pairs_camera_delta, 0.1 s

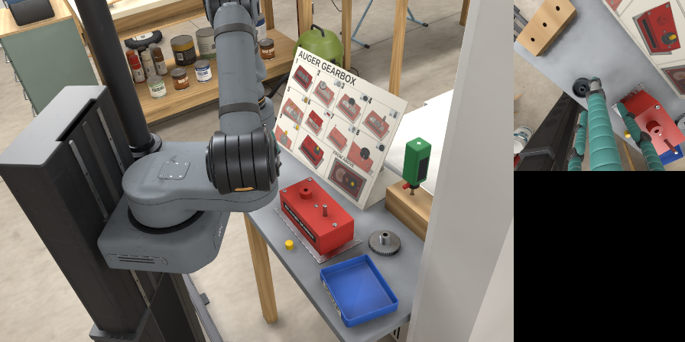R 13 -9 1219, 12 76 64, 88 -38 29, 77. Base. Camera 1722, -11 -76 -64

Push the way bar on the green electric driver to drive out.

position x=+41 y=-13 z=-32 rotation rx=-0.4 ry=+0.0 rz=+0.1 | base forward=+0 left=+0 turn_left=+0.0
